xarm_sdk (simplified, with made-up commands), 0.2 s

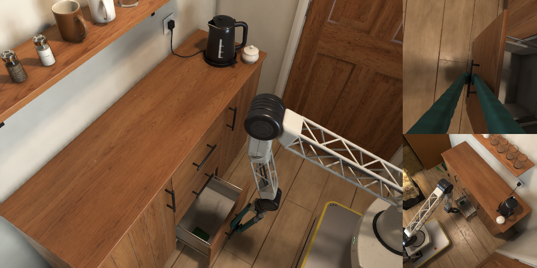R 702 141 106, 28 5 -96, 96 0 28, 11. Camera 514 942 1822, 31 -57 -76, -86 -51 3
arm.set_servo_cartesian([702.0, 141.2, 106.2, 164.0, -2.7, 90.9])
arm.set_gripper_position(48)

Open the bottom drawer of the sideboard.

arm.set_servo_cartesian([651.4, 139.2, 105.1, 166.3, -2.8, 90.7])
arm.set_gripper_position(0)
